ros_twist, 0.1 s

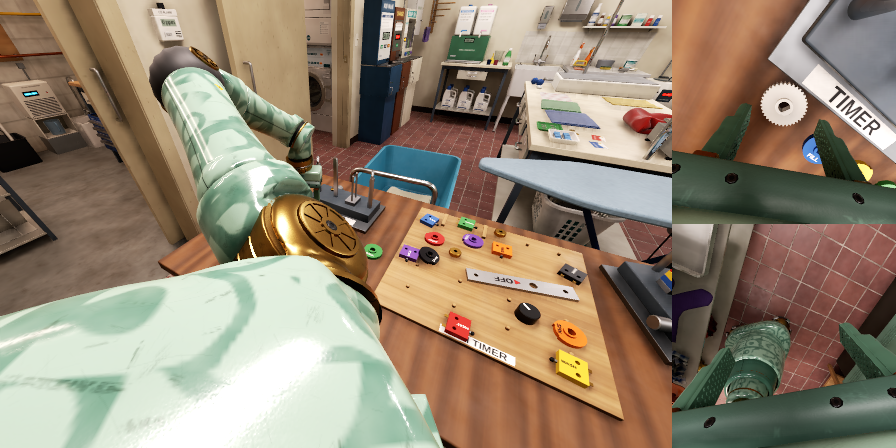R 444 -281 175, 0 0 -100, 0 -100 0, 110. L 74 713 56, 0 0 -100, 98 -22 0, 67. Base. Head 83 38. Camera 96 85 477, 9 78 -62, 99 -12 0

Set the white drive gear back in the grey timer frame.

right_twist: {linear: {x: 0.000, y: 0.000, z: 0.000}, angular: {x: 0.00, y: 0.00, z: 0.00}}
right_gripper: {position: 0.110}
left_twist: {linear: {x: 0.000, y: 0.001, z: -0.104}, angular: {x: 0.00, y: 0.00, z: -0.04}}
left_gripper: {position: 0.067}
cmd_vel: {linear: {x: 0.000, y: 0.000}, angular: {z: 0.00}}
head: {pan: 0.00, tilt: 0.00}
